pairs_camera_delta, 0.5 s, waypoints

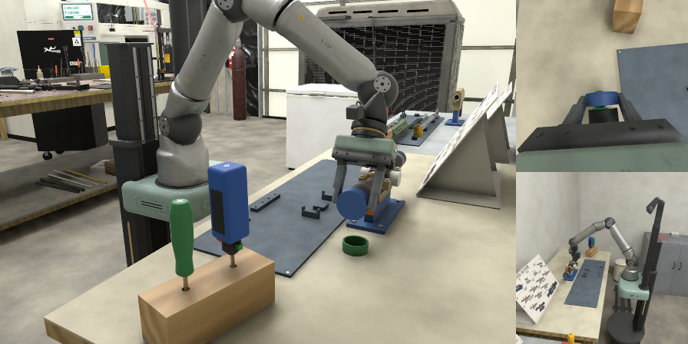R 182 54 780, -24 96 -15, -86 -14 49, 58. Base. Camera 378, -2 -96 -30

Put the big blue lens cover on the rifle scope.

position x=+7 y=-5 z=+12 rotation rx=-0.4 ry=+0.0 rz=+0.0 grip=-10 | base forward=+0 left=+0 turn_left=+0.0
